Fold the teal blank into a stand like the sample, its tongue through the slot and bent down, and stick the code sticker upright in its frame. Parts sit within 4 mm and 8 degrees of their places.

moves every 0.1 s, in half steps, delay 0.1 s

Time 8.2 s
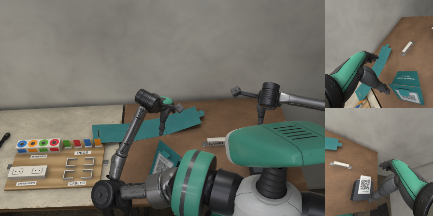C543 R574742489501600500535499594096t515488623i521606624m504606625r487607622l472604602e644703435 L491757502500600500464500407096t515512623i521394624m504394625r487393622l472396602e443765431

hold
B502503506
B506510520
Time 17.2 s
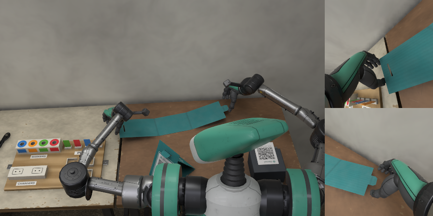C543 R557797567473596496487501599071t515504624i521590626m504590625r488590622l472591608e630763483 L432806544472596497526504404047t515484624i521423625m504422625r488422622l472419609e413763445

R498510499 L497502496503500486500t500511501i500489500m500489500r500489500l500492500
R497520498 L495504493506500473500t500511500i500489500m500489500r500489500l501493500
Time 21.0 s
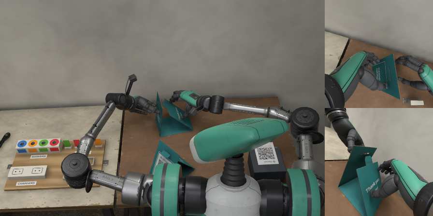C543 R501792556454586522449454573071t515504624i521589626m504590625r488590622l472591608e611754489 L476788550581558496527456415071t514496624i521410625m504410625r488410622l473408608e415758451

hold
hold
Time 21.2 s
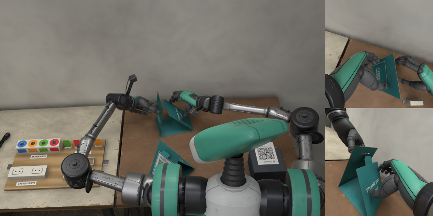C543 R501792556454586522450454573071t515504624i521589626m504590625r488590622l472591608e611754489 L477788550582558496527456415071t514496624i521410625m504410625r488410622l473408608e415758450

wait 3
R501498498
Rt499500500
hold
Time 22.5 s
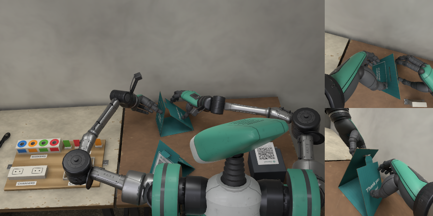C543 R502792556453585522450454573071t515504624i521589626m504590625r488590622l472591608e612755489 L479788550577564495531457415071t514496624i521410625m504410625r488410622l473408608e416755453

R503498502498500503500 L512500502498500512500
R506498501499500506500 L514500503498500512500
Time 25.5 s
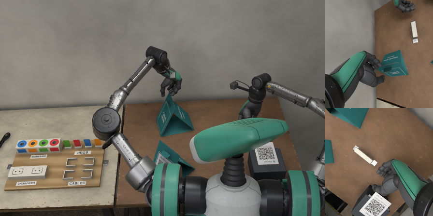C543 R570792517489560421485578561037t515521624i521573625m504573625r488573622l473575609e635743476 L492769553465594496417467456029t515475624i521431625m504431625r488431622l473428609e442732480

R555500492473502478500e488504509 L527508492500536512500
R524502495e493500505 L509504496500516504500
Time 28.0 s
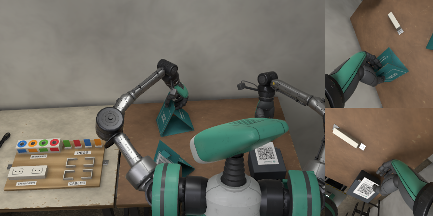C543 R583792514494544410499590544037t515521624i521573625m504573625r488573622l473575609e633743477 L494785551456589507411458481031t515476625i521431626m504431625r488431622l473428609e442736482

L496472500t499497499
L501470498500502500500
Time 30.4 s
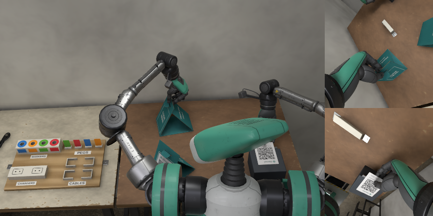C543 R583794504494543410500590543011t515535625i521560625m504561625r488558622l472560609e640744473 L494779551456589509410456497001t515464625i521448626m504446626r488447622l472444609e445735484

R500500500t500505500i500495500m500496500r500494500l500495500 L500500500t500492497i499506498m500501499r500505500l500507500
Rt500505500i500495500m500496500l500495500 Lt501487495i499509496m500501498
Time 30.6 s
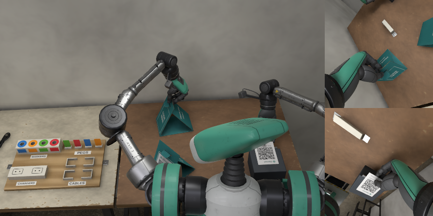C543 R583794504494543410500590543005t515538625i521557625m504558625r488554622l472557609e640744473 L494778551456589509410456497000t515463624i521449626m504448625r487450622l472448609e445735484

Rt500505500i500495500m500495500 Lt501485495i499510496m500502499r501503498
Rt500501500i500495500m500495500 Li499510496m500503499r501504498
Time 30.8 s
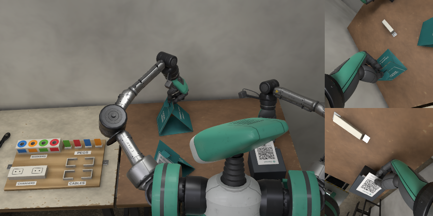C543 R583794504494543410500590543000t515540625i521555626m504556625r488552622l472554609e640744473 L494779551456589509410456497000t515462624i521449626m504448624r487451623l472451609e445735484

Rt500502499i500498499m500498500r500499500 Lr500503498
Rt501508497i500495498m500500499r500497500l501498500 Lr500502499
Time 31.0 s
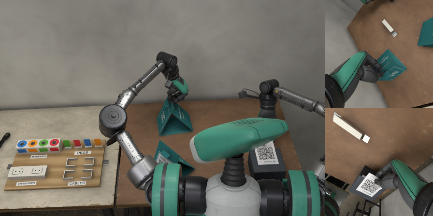C543 R583794505494543410500590543000t515540625i521554627m504553626r488551622l472553609e640744473 L494779551456589509410456497000t515461624i521449626m504449624r488452622l472451609e445735484

Rt501515495i500493497m500500499 Lr501503499
Rt502520492i499493496m500498498 L500496500500498500500
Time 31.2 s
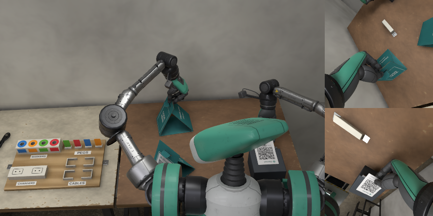C543 R583794505494543410500590543000t515539625i521551626m504553625r488549622l472552609e640744473 L494779551456589509410456497000t515461624i521449626m504450624r487452622l472451609e445735484

R499494497t502521492i499494497l500499500 L497488498498484503500
R499486497t502518493 L492478498498468508500
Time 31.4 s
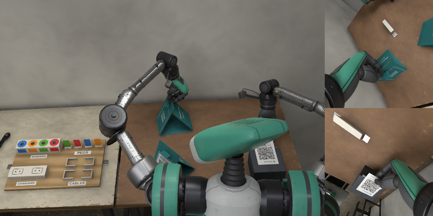C543 R583794504494543410500590543000t515540625i521552626m504553624r488549622l473551609e640744473 L494778551456589508410456497000t515461624i521449626m504450624r488452622l472451609e445734484

R501472498t502515494i500491496 L489474496497456510500
R499458497m500496498e497480494 L487478495496448511500e507488495
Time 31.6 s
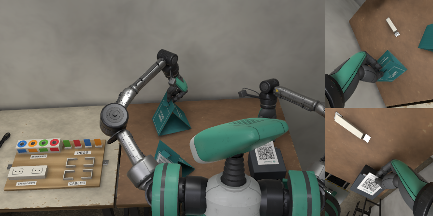C543 R583792504494543410500590543000t515543624i521553626m504554625r488548622l473550609e640743472 L493776551452588500413453483000t515461624i521449626m504450624r488452622l472452609e446733484

R496448500500502500500e494476494 L484484496492444514500e519486504
R493446501500506500500e494478494 L481490496489440515500e524484506
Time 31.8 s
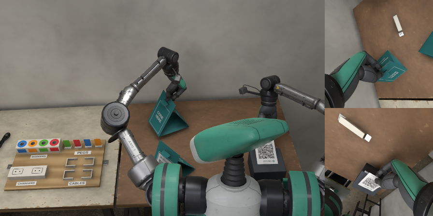C543 R583787504494543410500590543000t515543624i522553626m504554625r488548622l473550609e640741472 L491773550449585489421449467000t515461624i521449626m504450624r488452622l472452609e447731484

R483452506504516500500 L481492496488434514500e524486506
R470458513507528499500 L480492495486430513500
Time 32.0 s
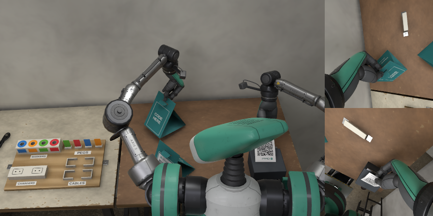C543 R582782504491543410501590544000t515543624i522553626m504554624r488548622l473550609e639739471 L489772549449582473433443453000t515461624i521449626m504450624r488452622l472452609e450729484

R455466523511542501500 L475492495484428512500
R443472528512554502500 L472494493482424511500
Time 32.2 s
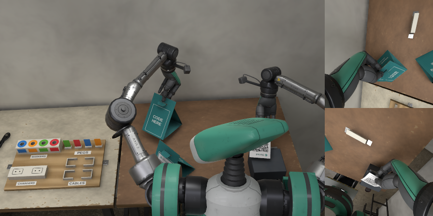C543 R579779505483546413505589545000t515543624i522553626m504554624r488548622l473550609e639737471 L487772548453579460446438443000t515461624i521449626m504450624r488452622l472452609e452728485

R435476530512560502500 L470496492480422507500
R430478532509564505500e497478489 L469496490479422504500
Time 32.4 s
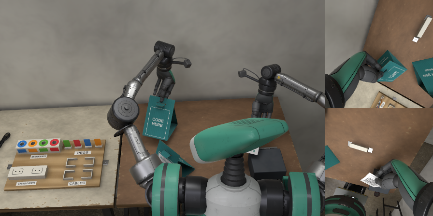C543 R570775510462550422516586548000t515543624i522553626m504554624r488548622l473550609e639735470 L484771546468572439472431433000t515461624i521449626m504450624r488452622l472452609e454728486

R426480530507566508500 L467498489478422502500
R423482528503566511500 L467500486478422499500
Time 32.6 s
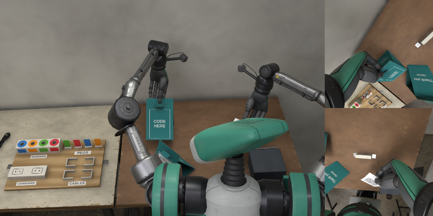C543 R562773514444552435526585546000t515543624i522553626m504554624r488548622l473550609e638733469 L482770545486567427492426433000t515461624i521449626m504450624r488452622l472452609e455729487

R421482527498566515500 L466500483480422495500
R417482525495564520500e492486498 L466500483482424492500
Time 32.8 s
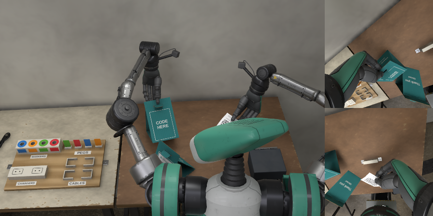C543 R553771518428549451532586539000t515543624i522553626m504554624r488548622l473550609e637731469 L479770543509561421511421440000t515461624i521449626m504450624r488452622l472452609e454730487

R415484521492560523500e487484499 L465502481483426490500
R413484520488558525500t501514495m501495498e483484502 L466502479484428489500
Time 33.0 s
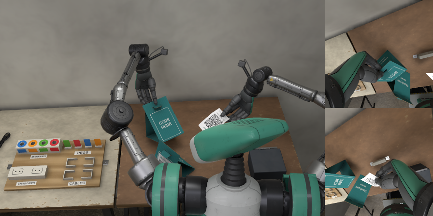C543 R543769521415542469533589530000t515543624i522553626m504554624r488548622l473550609e636730468 L476770541534555424524416450000t515461624i521449626m504450624r488452622l472452609e449731485

R411486519483556530500 L469504478487432486500
R411486519482554531500 L472504480492436486500
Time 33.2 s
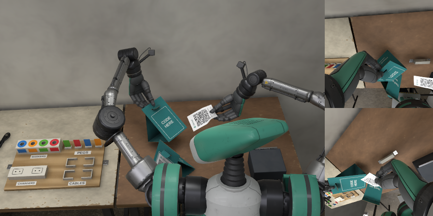C543 R533767524406532486530594519000t515543624i522553626m504554625r488548622l473550609e634728469 L473770539555549433532413463000t515461624i521449626m504450624r488452622l472452609e442733481

R414492514483548530500 L475510479492440486500
R420496512487540527500 L477514480493446487500
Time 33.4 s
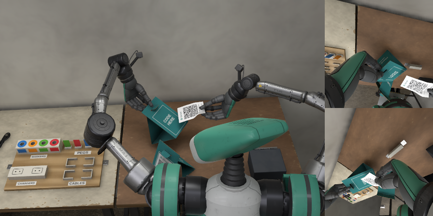C543 R524765527402521503521598507000t515543624i522553626m505554625r488548622l473550609e632727470 L471771538572544446535410473000t515461624i521449626m504450624r488452622l472452609e435735474

R432506510492526518500 L480522482495454488500
R448516507495514509500e461488513 L484526484496462491500
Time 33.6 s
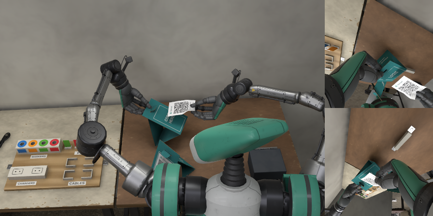C543 R515765529402512515512599501000t515543624i522553626m505554625r488548622l473550609e628726472 L470773536583539460535408482000t515461624i521449626m504450624r488452622l472452609e428738468

R465516506498506503500 L491518491498476495500
R478510502
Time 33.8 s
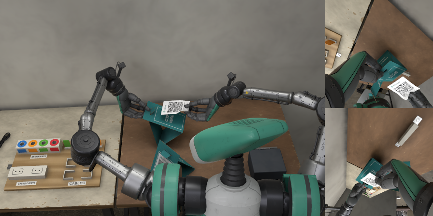C543 R510766530402510519510599499000t515543624i522553626m505554625r488548622l473550609e623725473 L468776535589536471534407488000t515461624i521449626m504450624r488452622l472452609e423742462

R491508500
hold
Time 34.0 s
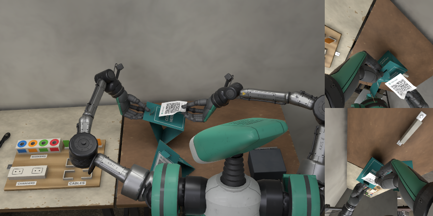C543 R508767530402510519510600499000t515543624i522553626m505554625r488548622l473550609e621724474 L468776535589536473534407488000t515461624i521449626m504450624r488452622l472452609e422743461

R500500500
hold
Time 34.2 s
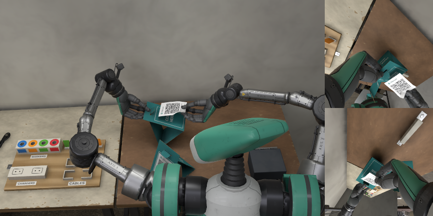C543 R508768530402510519510600499000t515543624i522553626m505554625r488548622l473550609e621725475 L469776535589536473534407488000t515461624i521449626m504450624r488452622l472452609e422743461

hold
R500502500 Lm500502498r500501499
R497504501497498501500
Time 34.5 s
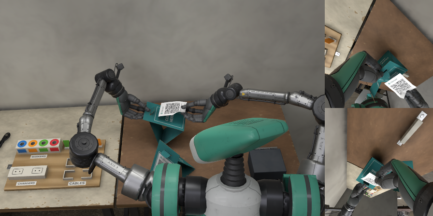C543 R508768530402510519510600499000t515543624i522553626m505554625r488548622l473550609e621725475 L468776535589536473534407488000t515461624i521449626m504450624r488452622l472452609e422743461

R492510502494496499500
R487514502492496498500
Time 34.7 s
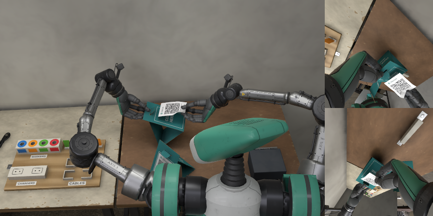C543 R508768530402510519510600499000t515543624i522553626m505554625r488548622l473550609e621725475 L469776535589536473534407488000t515461624i521449626m504450623r488452622l472452609e422743461

R489512503494496499500t502513495i498490496m500494497
R493508501496496500500
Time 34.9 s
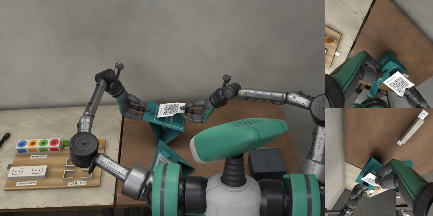C543 R507769531402511517510599496000t515543624i522553626m505554625r488548622l473550609e619727477 L469776535589536473534407488000t515461624i521449626m504450623r488452622l472452609e422743461

R497504501
hold
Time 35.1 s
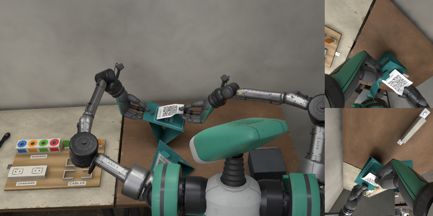C543 R506771531402512515511599494000t515543624i521553626m504554624r488548622l473550609e618728478 L468776535589536473534407488000t515461624i521449626m504450623r488452622l472452609e422743461

hold
R498498495507506499500
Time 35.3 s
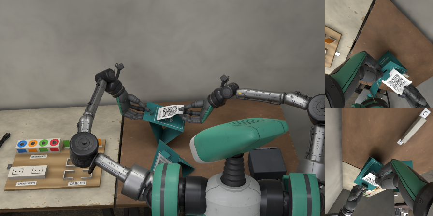C543 R505771531402512515511599494000t515543624i520553626m504553624r488548622l473550609e618728478 L469776535589536472534407488000t515461624i521449626m504450623r488452622l472452609e422743461

R498500492512510500500
R497508494509508496500
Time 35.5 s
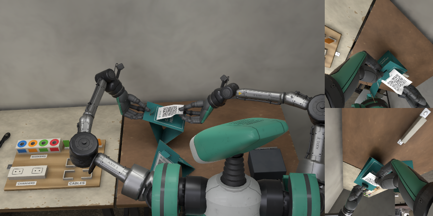C543 R505771531402511517511599495000t515543624i520553626m504553624r488548622l473550609e618727477 L469776535589536472534407488000t515462624i521449626m504450623r488452622l472452609e422743461

R497518496503504490500
R498520499497500480500
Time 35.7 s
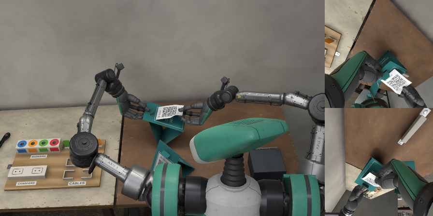C543 R505772530403512520512599499000t515543624i520553626m504553624r488548622l473550609e617724476 L469776535589536472534407488000t515461624i521449626m504450623r488452622l472452609e422743461

R500518500495498472500
R498512499496498466500
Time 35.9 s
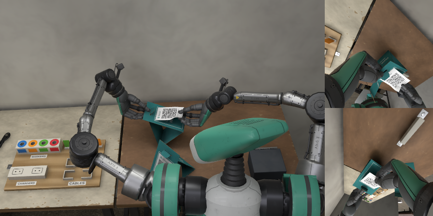C543 R505774530404518520518598498000t515543624i520553626m504553624r488548622l473550609e615722476 L469776535589536472534407488000t515461624i521449626m504450623r488452622l472452609e422743461

R494510499495500463500e446486502
R491506500495500463500e445498508
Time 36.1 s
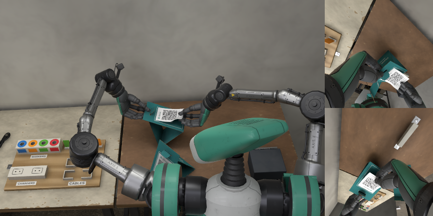C543 R505776530407530519530595497000t515543624i520553626m504553624r488548622l473550609e609720475 L469776535589536472534407488000t515461624i521449626m504450623r488452622l472452609e422743461

R490504501494500465500e442502509
R490502501495500468500e440500505
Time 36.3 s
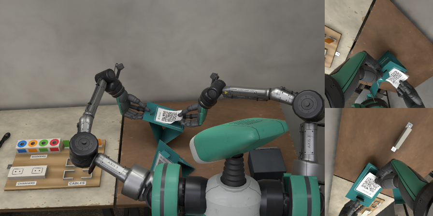C543 R504778530412543518543590495000t515543624i520553626m504553624r488548622l473550609e604720476 L469776535589536472534407488000t515461624i521449626m504450623r488452622l472452609e422743461

R489502499497500473500
R494502499498500483500
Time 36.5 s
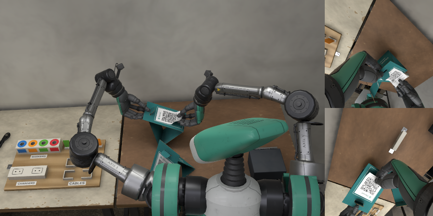C543 R504778530418554517554584493000t515543624i520553626m504553624r488548622l473550609e597720477 L469776535589536473534407488000t515461624i521449626m504450623r488452622l472452609e422743461

hold
R500500500
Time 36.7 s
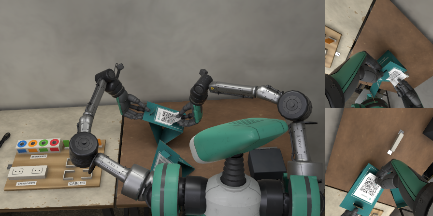C543 R503779530422560517560580492000t515543624i520553626m504553624r488548622l473550609e593720477 L468776535589536472534407488000t515461624i521449626m504450623r488452622l472452609e422743461

hold
Rt501510496i500493497m500496498
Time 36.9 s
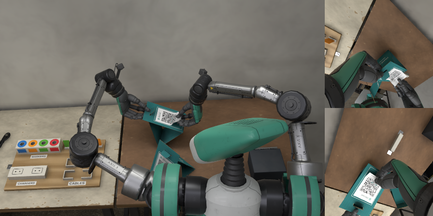C543 R503779530422561517560579492000t515543624i520553626m504553624r488548622l473550609e593720477 L469776535589536472534407488000t515461624i521449626m504450623r488452622l472452609e422743461

Rt500503499i500498499m500499499
Rt500499500i500501500m500501500r500501500l500501500
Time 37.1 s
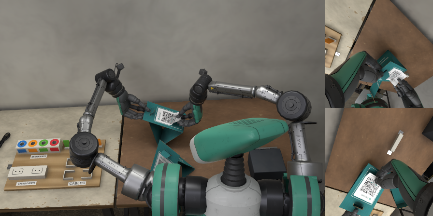C543 R503779530422561517560579492000t515543624i520553626m504553624r488548622l473550609e593720477 L469776535589536472534407488000t515461624i521449626m504450623r488452622l472452609e422743461

Rt500499500i500501500m500501500r500502500l500502500
Rt500498500i500502500m500502500r500503500l500503500
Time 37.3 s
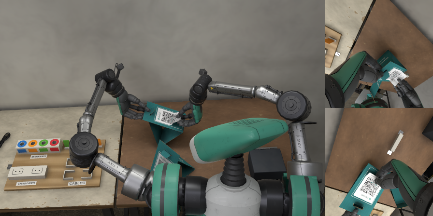C543 R503779530422561517560579492000t515542624i521554626m504554624r488549622l473550609e593720477 L468776535589536472534407488000t515461624i521449626m504450623r488452622l472452609e422743461

Rt500498500i500503500m500502500r500503500l500503500
Rt500493500i500507500m500506500r500507500l500506500
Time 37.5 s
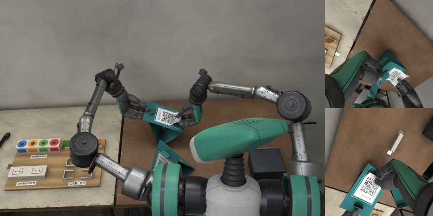C543 R503779530422561517560579492000t515541624i521555625m504555624r488550622l473552609e593720477 L469776535589536472534407488000t515461624i521449626m504450623r488452622l472452609e422743461

Ri500507500m500506501r500510500l500509500
Rt500495500i500506500l500508500
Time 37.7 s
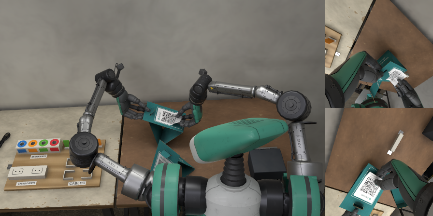C543 R503779530422561517560579492005t515538624i521557625m504558624r488553622l473555609e593720477 L469776535589536472534407488000t515461624i521449626m504450623r488452622l472452609e422743461

Rm500502501l500505500
Rm500502500
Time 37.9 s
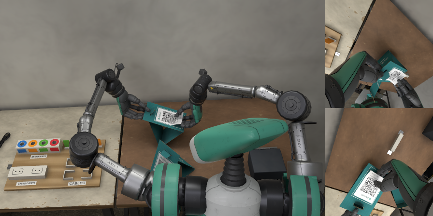C543 R503779530422561517560580492013t515534624i521561625m504561625r488560622l473561609e593720477 L469776535589536472534407488000t515461624i521449626m504450623r488452622l472452609e422743461

R504500500m500502500
R510502499i501500500
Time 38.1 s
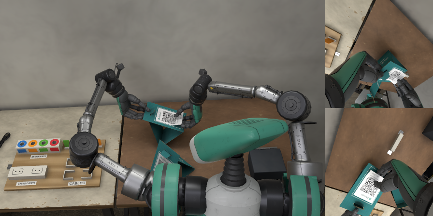C543 R503779530422561517560580492014t515534624i521562625m504562625r488561622l473563609e593720477 L469776535589536472534407488000t515461624i521449626m504450623r488452622l472452609e422743461

R517504498
R523504497
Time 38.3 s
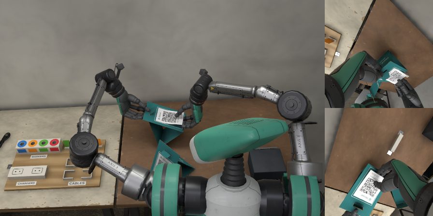C543 R504779530422560517560580492015t515533624i521562625m504563625r488561622l473563609e594720477 L469776535589536472534407488000t515461624i521449626m504450623r488452622l472452609e422743461

R530506496e530504503
R535508494e540510506
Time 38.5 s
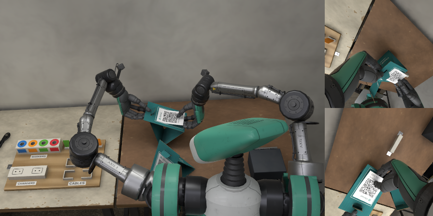C543 R505780530422560517560580492013t515533624i521559625m504563625r488561622l473563609e595719477 L469776535589536472534407488000t515462624i521450626m504450623r488452622l472452609e422743461

R525504496i500499500m500499500 Lm500501500
R515502497m500497500
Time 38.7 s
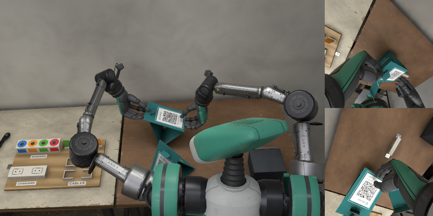C543 R509780529422560517560580492015t515533624i522562625m504564625r488561622l473563609e600720477 L468776535589536473534407488000t516462624i521450626m504450623r488452622l472452609e422743461

R505500498
hold
